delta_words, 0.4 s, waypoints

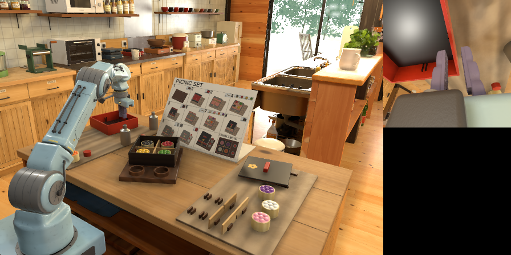R -324 468 1385, -1 100 0, 71 1 -71, 18. Base. Camera 563, 1 36 93, 100 -2 0

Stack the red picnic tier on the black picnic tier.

R right 3 down 40 near 2 tipright 1 B500500500
